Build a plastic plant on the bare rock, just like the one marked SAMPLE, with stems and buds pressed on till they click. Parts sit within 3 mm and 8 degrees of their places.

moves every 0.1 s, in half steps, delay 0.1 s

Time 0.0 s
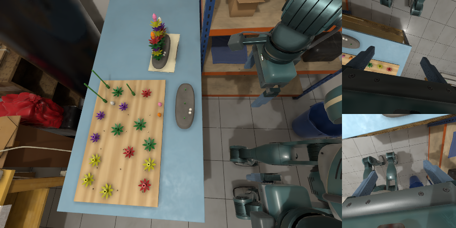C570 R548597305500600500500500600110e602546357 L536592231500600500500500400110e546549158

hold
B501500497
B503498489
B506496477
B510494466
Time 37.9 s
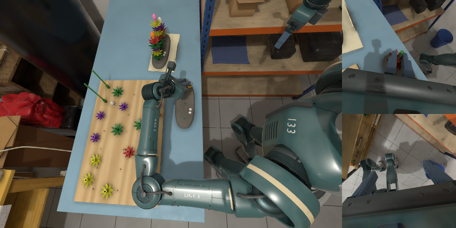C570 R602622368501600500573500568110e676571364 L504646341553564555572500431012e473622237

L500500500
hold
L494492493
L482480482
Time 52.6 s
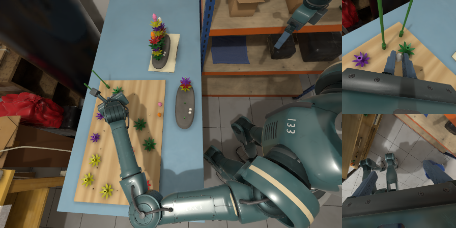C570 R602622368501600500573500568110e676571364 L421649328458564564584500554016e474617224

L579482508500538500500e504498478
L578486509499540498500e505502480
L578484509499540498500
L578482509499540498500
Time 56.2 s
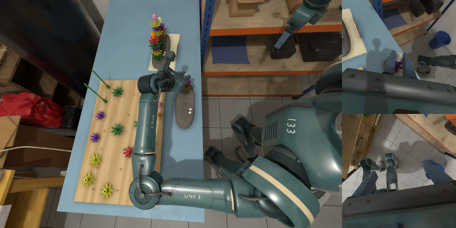C570 R602622368501600500573500568110e676571364 L504634341553564556572500431016e473617238

hold
hold
hold
hold
L500504500
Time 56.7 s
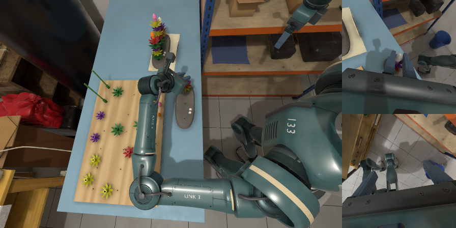C570 R602622368501600500573500568110e676571364 L504635341553564556572500431016e473617238

L500510500
L500514500
L500518500
L500522500
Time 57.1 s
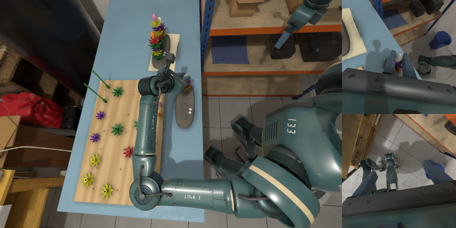C570 R602622368500600500573500568110e676571364 L504636341553563556573501431016e473618237

L500526500
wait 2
L500520500
L500514500
L500510500
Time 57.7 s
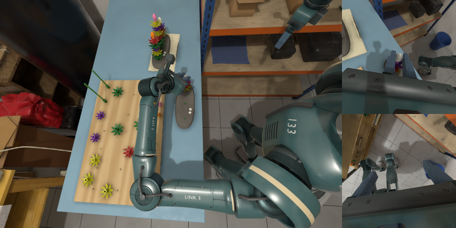C570 R602622368500600500573500568110e676571364 L504636341553563557573501431016e473618237

L500506500
hold
hold
L500502500498500501509
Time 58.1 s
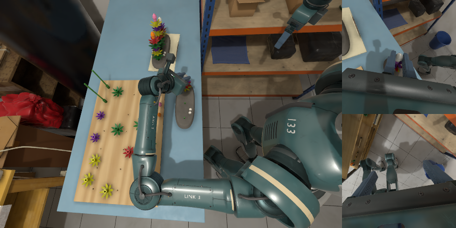C570 R602622368501600500573500568110e676571364 L504636341553564556573501431016e473618238

L500500500
L500496500500500500509
L500492500500500500509
L500490500500500500509
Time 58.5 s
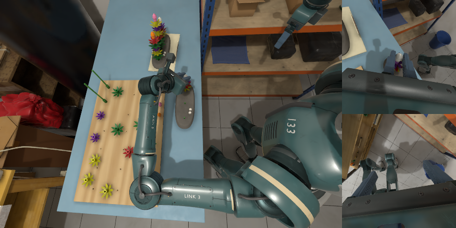C570 R602622368501600500573500568110e676571364 L504636341553564556573500431017e473618238

hold
L500494500502500499509
hold
L500496500502500499509
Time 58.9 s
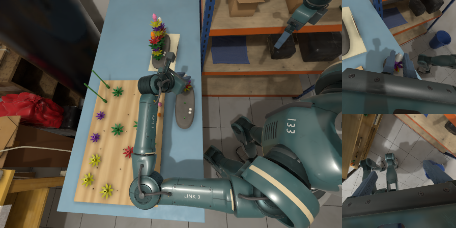C570 R602622368501600500573500568110e676571364 L504635341552565555573500431018e473617238

L500498500500500500517
hold
hold
hold
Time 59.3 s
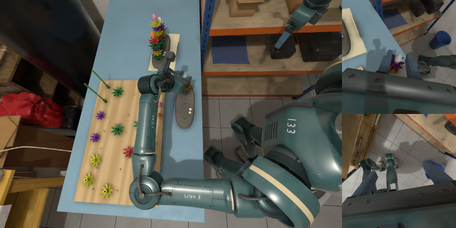C570 R602622368501600500573500568110e676571364 L504635341552564556573500431035e473617238

L499500496
L488488487
L474472474
L457458458
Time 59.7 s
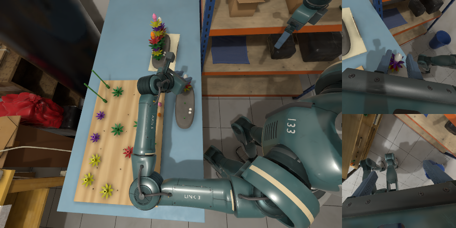C570 R602622368501600500573500568110e676571364 L503634340553564555572500431035e473617237

L444456450500496500495
L423478458500486500500
L411502472500474500500
L406522484500466500500e505500459
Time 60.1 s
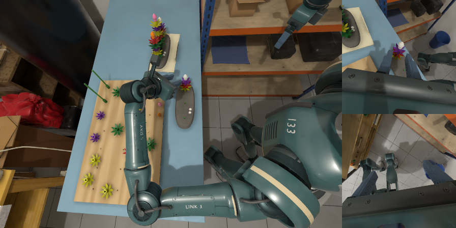C570 R602622368501600500573500568110e676571364 L492626331550564558576500435030e473615229

L405528488500462500500e504498465
L406532492500462500500
L406532492500462500500
L406532492500462500500
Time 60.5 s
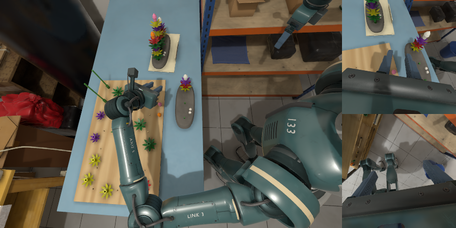C570 R602622368501600500573500568110e676571364 L472632328534564569590500456030e474615221

L406530492500462500500
L408532491500462500500
L408532491501462502500
L405532490499462502500
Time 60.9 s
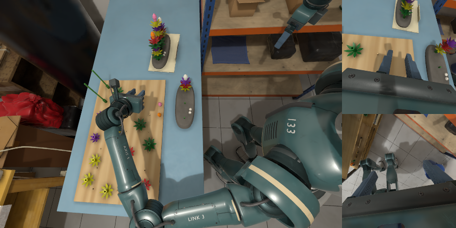C570 R602622368501600500573500568110e676571364 L452638327514564576598500482030e475617218

L405530490498462501500
L406530492500462500500
L408532491500462500500
L408532491501464502500
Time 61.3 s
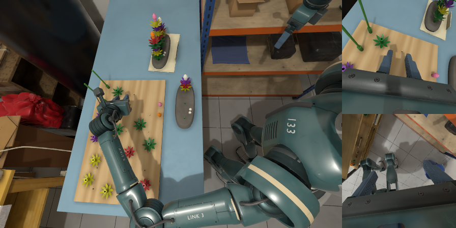C570 R602622368501600500573500568110e676571364 L432645325493564576600500509030e475618219

L407530490501462502500
L416528491500466500500e497500526
L427524492500470500500e497496526
L453514497501480502500
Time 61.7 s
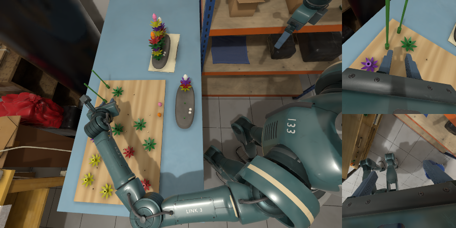C570 R602622368501600500573500568110e676571364 L413651322474564572594500534030e474619224

L480506497
hold
hold
hold
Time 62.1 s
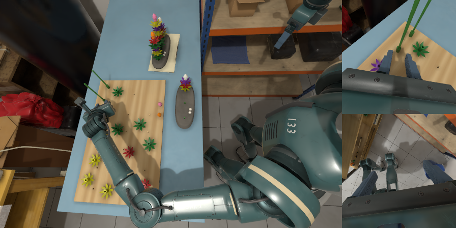C570 R602622368501600500573500568110e676571364 L407653322467564570590500543030e474619226

L492518517
L486534531
L485540536
L486532529
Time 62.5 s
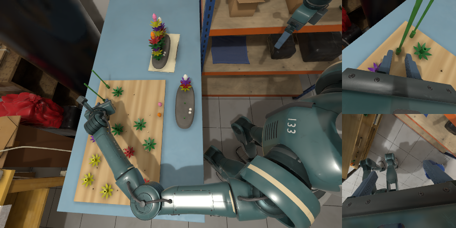C570 R602622369501600500573500568110e676571364 L405658326467564570591500542030e473620231

L487524527
L488520524
L494510514
L497504505
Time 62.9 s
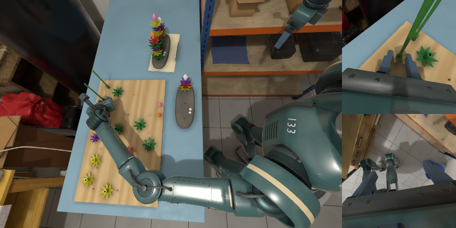C570 R602622368501600500573500568110e676571364 L403663331467564570591500542030e474623239

hold
L500500500500500500470
hold
hold
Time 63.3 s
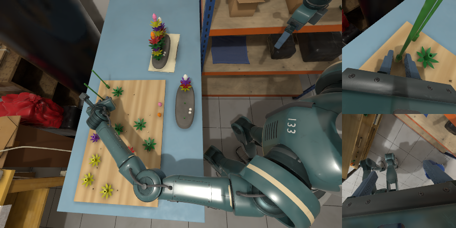C570 R602622368501600500573500568110e676571364 L403663332467564570591500542023e474623240

hold
hold
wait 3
L500478500
L504454499
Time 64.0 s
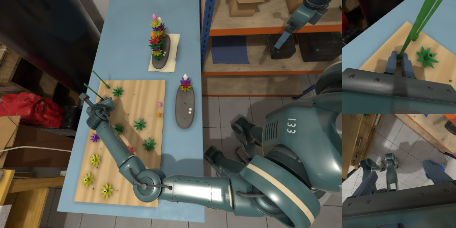C570 R602622368501600500573500568110e676571364 L403663331467564570591500542013e474623240

L520438496500506500500
L540442493499514498500
L566456489500524500500
L586476487500532500500
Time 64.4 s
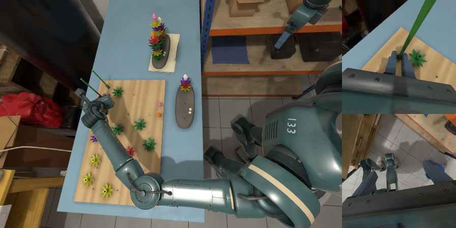C570 R602622368501600500573500568110e676571364 L407652331470564571592500538013e473619236

L597490484500538500500
L599496483499538498500
L599498483499536498500
L600498485499538498500
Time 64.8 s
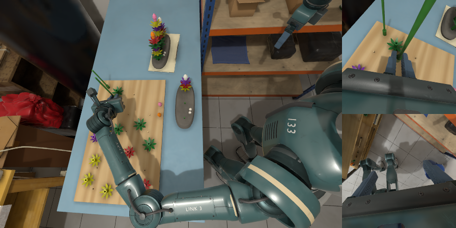C570 R602622368501600500573500568110e676571364 L426648328488564576599501515013e474619224

L599500483499538498500
L599502483499538498500
L599502483502536499500
L599502483502536499500
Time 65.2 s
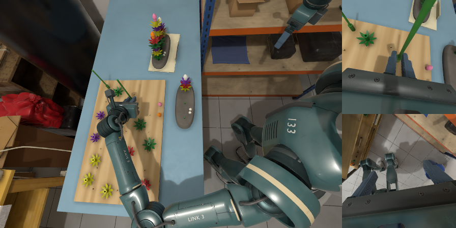C570 R602622368501600500573500568110e676571364 L447648324508565576599500489013e476619216

L599504482499538498500
L599506483499538498500
L597510484499536498500e503496489
L597512484500536500500
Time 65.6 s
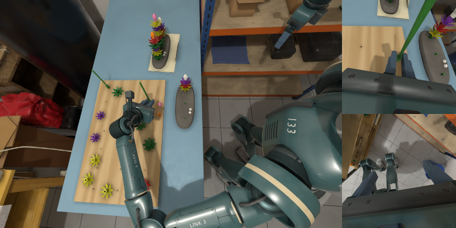C570 R602622368501600500573500568110e676571364 L467649321528564571593500464013e477620211

L597514482500536500500
L594518481499536498500
L587518483499532498500
L571516488500526500500
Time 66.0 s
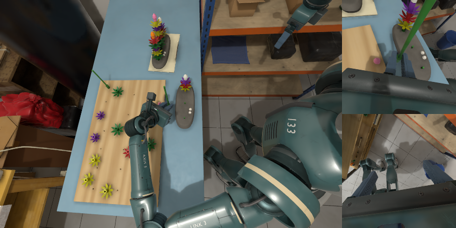C570 R602622368501600500573500568110e676571364 L488652317545565562581500441013e478620210

L543512492500516500500
L518506497500508500500
hold
hold
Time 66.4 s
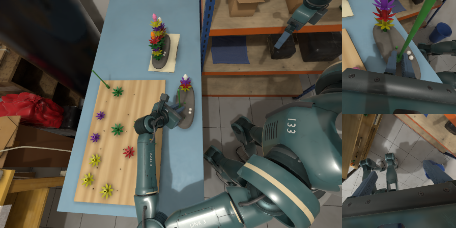C570 R602622368501600500573500568110e676571364 L498654315553565555572500431013e478621210

hold
L508500514
L514500527
L518500532
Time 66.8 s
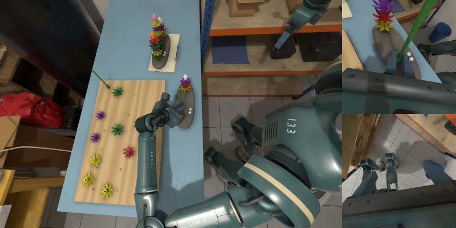C570 R602622368501600500573500568110e676571364 L499655317553565555572500431013e477622211

L517500528
L515502523
L511504516
L505504509
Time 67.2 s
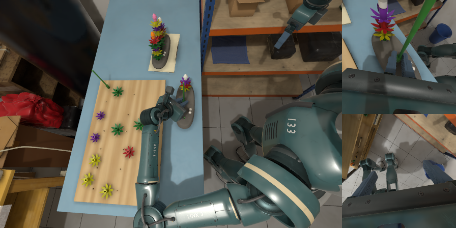C570 R602622368501600500573500568110e676571364 L502655323553565555572500431013e476623217

L503506503
L502506501
L502506501
L502506501
